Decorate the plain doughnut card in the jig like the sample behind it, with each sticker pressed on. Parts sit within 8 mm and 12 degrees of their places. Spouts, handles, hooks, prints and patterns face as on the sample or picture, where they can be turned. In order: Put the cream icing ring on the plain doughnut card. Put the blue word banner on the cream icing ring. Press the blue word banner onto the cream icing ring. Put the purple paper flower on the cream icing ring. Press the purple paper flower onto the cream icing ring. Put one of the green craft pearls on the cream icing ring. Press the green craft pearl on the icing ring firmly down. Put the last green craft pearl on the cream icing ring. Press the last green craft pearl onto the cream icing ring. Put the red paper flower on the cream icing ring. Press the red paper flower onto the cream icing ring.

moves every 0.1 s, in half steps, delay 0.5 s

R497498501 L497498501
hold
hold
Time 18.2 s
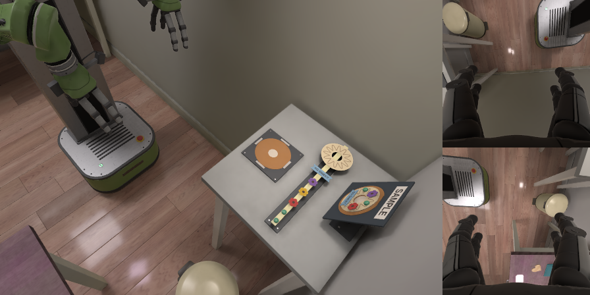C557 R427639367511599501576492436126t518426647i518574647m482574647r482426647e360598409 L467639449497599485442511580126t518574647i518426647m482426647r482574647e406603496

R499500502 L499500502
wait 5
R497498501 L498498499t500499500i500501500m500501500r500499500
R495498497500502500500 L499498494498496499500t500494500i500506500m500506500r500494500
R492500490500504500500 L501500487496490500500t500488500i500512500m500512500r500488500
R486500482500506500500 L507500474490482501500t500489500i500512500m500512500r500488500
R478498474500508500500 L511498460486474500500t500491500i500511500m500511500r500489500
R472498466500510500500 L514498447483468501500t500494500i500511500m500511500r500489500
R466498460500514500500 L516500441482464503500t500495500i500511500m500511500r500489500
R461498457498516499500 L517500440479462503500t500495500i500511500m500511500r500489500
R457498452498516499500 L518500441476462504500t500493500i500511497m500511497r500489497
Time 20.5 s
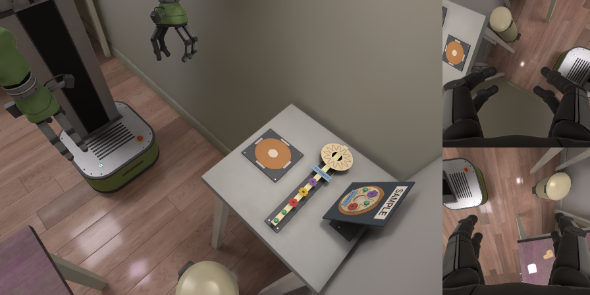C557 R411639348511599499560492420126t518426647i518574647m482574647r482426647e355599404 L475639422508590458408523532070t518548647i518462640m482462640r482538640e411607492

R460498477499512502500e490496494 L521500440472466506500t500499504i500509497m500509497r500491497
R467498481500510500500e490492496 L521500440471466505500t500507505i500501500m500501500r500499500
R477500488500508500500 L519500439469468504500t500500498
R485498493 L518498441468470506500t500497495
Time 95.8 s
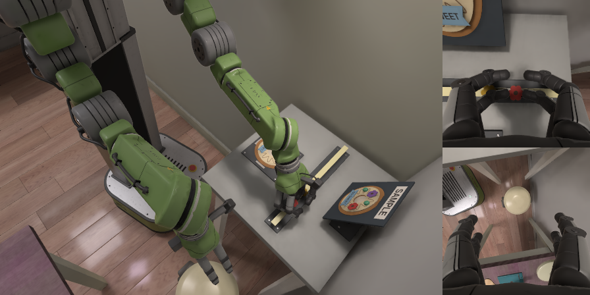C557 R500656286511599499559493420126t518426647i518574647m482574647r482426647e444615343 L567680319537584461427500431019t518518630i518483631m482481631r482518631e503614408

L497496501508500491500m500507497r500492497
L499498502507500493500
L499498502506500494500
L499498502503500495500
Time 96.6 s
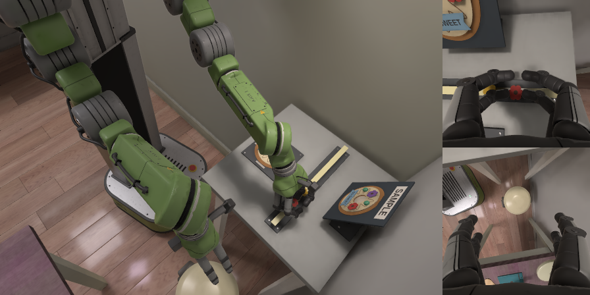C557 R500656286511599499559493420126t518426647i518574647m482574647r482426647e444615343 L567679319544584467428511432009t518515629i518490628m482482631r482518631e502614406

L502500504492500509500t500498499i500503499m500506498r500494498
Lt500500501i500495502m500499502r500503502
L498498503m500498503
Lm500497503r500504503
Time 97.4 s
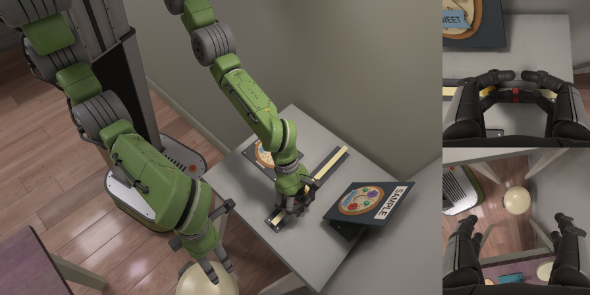C557 R500656286511599499559493420126t518426647i518574647m482574647r482426647e444615343 L567679319540584463427504431009t518514629i518489629m482486630r482513630e503614407

L500488504499500502500
L496476510496500502500m500501499
L493470522495500504500r500499499
L484480549
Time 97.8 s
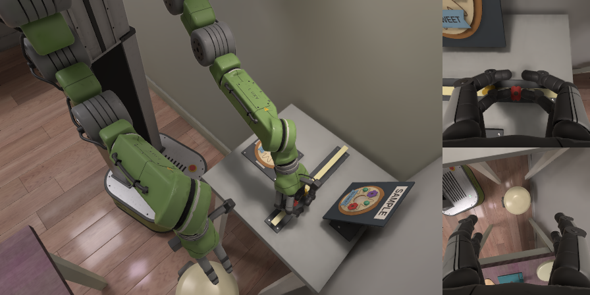C557 R500656286511599499559493420126t518426647i518574647m482574647r482426647e444615343 L567679319540584463427504431014t518515630i518485630m482484632r482516632e503614407

L474496576m500502499
L467504590r500498500
L466504595
L468504596
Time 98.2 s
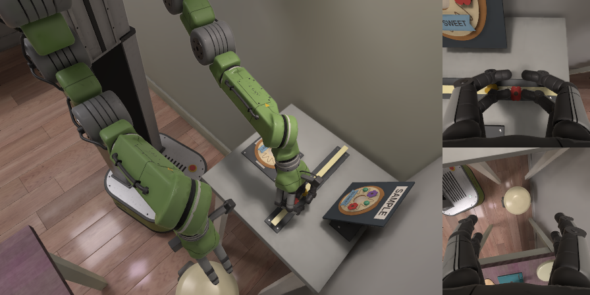C557 R500656286511599499559493420126t518426647i518574647m482574647r482426647e444615343 L567676320538584461427502431014t518515630i518485630m482484631r482516631e502614409

L467508593e454522577
L471516583500498500500r500498499e456520569
L474526571m500502499e462514556
L485532543e478508531
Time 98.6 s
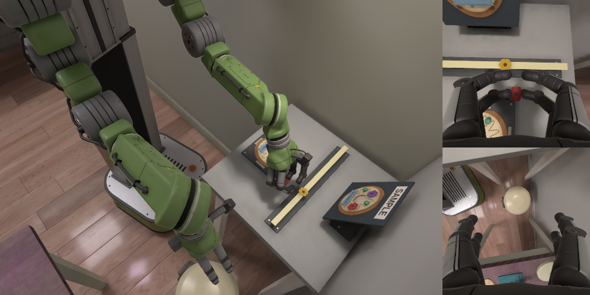C557 R500656286511599499559493420126t518426647i518574647m482574647r482426647e444615343 L561675336538584461427501431014t518515630i518485630m482485631r482516631e495619422

L495534516e495508508
L498526503e501508498
L499516502
hold
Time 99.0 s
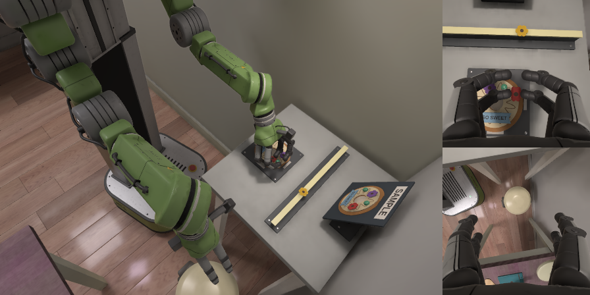C557 R500656286511599499559493420126t518426647i518574647m482574647r482426647e444615343 L555677354538584460428500431014t518515630i518485630m482485631r482515631e485624439

L499500502
hold
Lm500501500r500499499
hold
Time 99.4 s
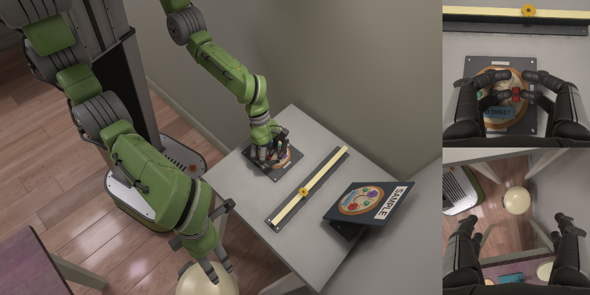C557 R500656286511599499559493420126t518426647i518574647m482574647r482426647e445616343 L553684358538584461428500431014t518515630i518485630m482486630r482514631e482625443

hold
hold
hold
hold
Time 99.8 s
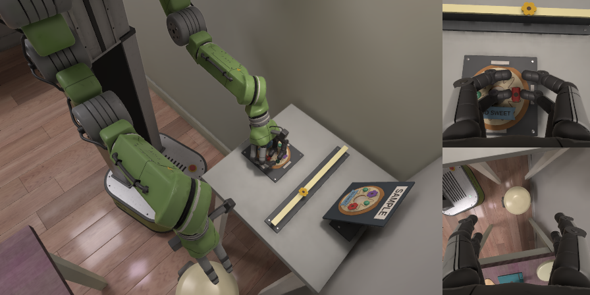C557 R500656286511599499559493420126t518426647i518574647m482574647r482426647e445616343 L553684358538584461428500431014t518515630i518485630m482486630r482514631e482626443

Lr500500501
hold
Lt500505500i500495500m500495499r500506500
Lt500507500i500493500m500491499r500509499
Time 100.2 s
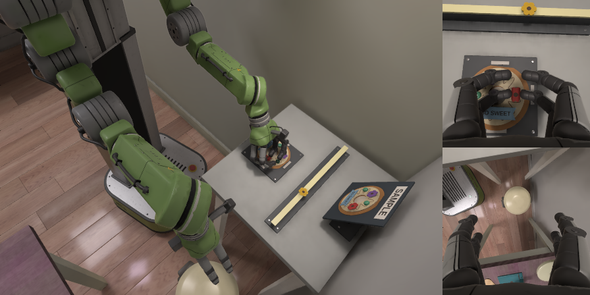C557 R500656286511599499559493420126t518426647i518574647m482574647r482426647e445616343 L553684358538584461428500431014t518515630i518485630m482486631r482514630e482626443

Lm500490499r500509499
Lm500495500r500505500
Lm500499501r500501500
Lm500501501r500499500
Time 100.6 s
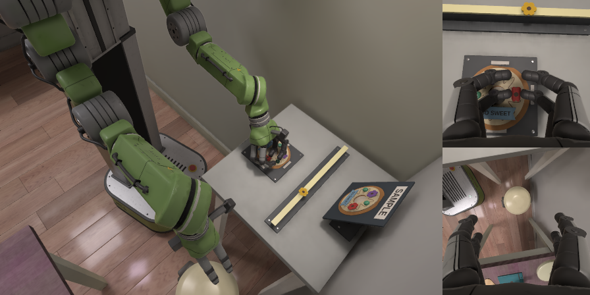C557 R500656286511599499559493420126t518426647i518574647m482574647r482426647e445616343 L553684358538584461428500431014t518515630i518485630m482486631r482515631e482626443

hold
hold
L499496502498500503500
L499488502494500506500
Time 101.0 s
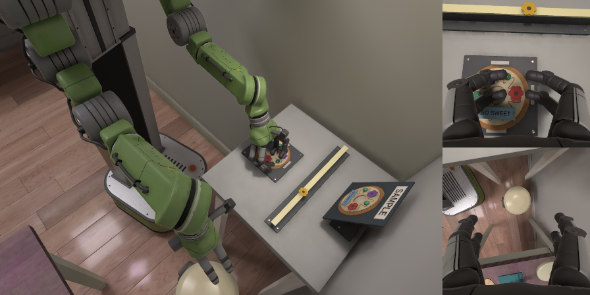C557 R500656286511599499559493420126t518426647i518574647m482574647r482426647e445616343 L553684358538584461428500431028t518522630i518478631m482477630r482523630e482626443

L492484497490500508500
L483488489488500511500
L481496488490500512500
L490506494
L497514501
L499518502
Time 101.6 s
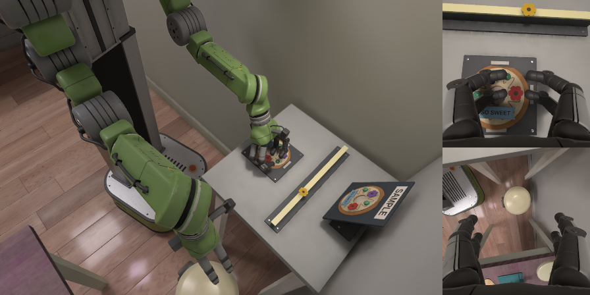C557 R500656286511599499559493420126t518426647i518574647m482574647r482426647e445616343 L553683358536584459428498431028t518522630i518478631m482478631r482523630e482625443

L498518503
hold
Lm500498504
hold
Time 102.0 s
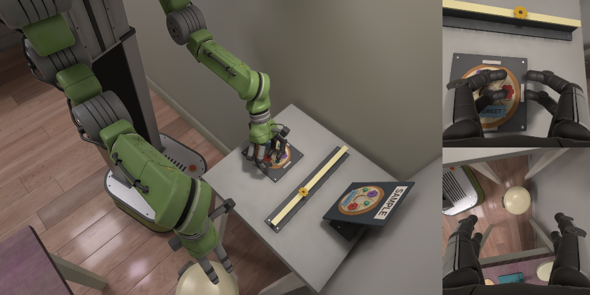C557 R500656286511599499559493420126t518426647i518574647m482574647r482426647e445616343 L550682355530583454428488431028t518522630i518478631m482478631r482523630e482625444

Lm500497505
L493508503t500506500i500494500m500490505r500505500
L493492503t500511501i500489501m500482507r500511502
L498470506498500499500t500513507i500484509m500472514r500516510
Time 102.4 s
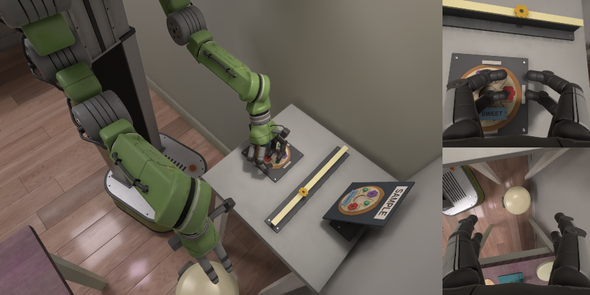C557 R500656286511599499559493420126t518426647i518574647m482574647r482426647e445616343 L551683355531583454428488431028t518522630i518478631m482480627r482523630e482625443

L504446512496500495500t500514513i500487513m500467517r500512513
L511428521493500489500t500511512m500487510r500507510
L518426535491500480500i500494506m500503503r500505506
L524428544490498475500t500503503m500510500
L526434545490498475500t500501501
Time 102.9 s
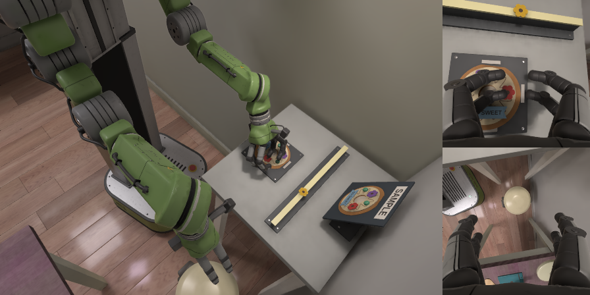C557 R500656286511599499559493420126t518426647i518574647m482574647r482426647e445616343 L550682355530584454428488431038t518527631i518474631m482475630r482527631e482625443

L523444538492498476500i500499501m500503500
L516458527495500482500
L510474518496500491500
L505488508
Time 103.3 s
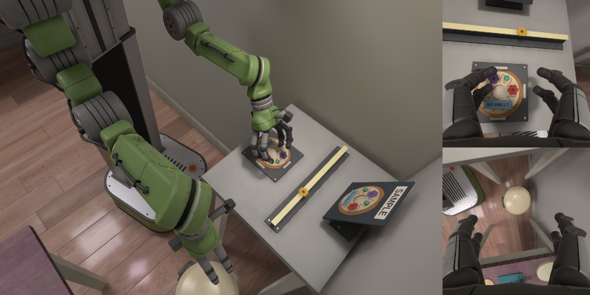C557 R500656286511599499559493420126t518426647i518574647m482574647r482426647e444616343 L553669360537579451427492432067t518542644i518459644m482450646r482540644e478623448

L501496503499500497500
hold
hold
hold
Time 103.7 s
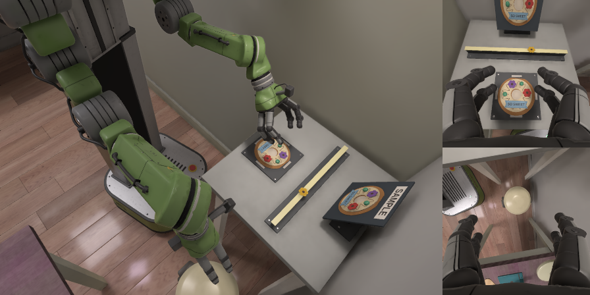C557 R500656286511599499559493420126t518426647i518574647m482574647r482426647e445616343 L558656367549569447427499432071t518543645i518457645m482456646r482543645e472622454

hold
hold
hold
hold
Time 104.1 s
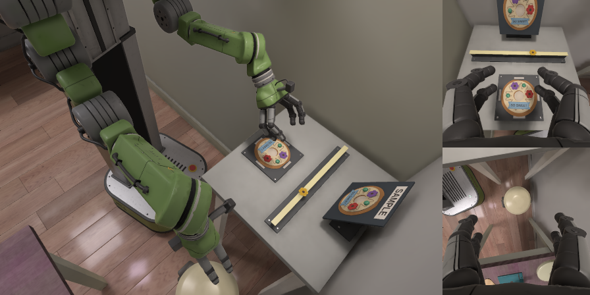C557 R500656286511599499559493420126t518426647i518574647m482574647r482426647e445616343 L559655368551567446427500432071t518543645i518457645m482457646r482543645e471622455

hold
hold
hold
hold
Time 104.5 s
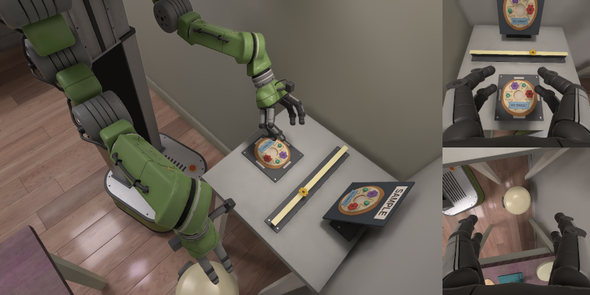C557 R500656286511599499559493420126t518426647i518574647m482574647r482426647e445616343 L559655368551567446427500432071t518543645i518457645m482457646r482543645e471622455

hold
hold
hold
hold
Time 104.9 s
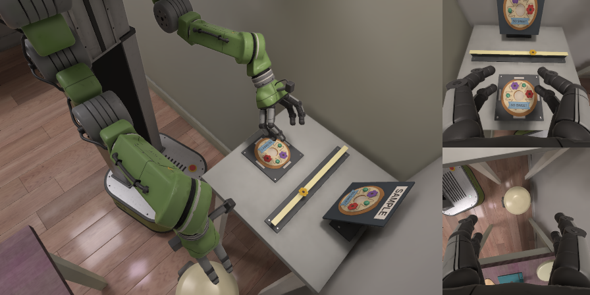C557 R500656286511599499559493420126t518426647i518574647m482574647r482426647e445616343 L559655368551567446427500432071t518543645i518457645m482457646r482543645e471622455

done
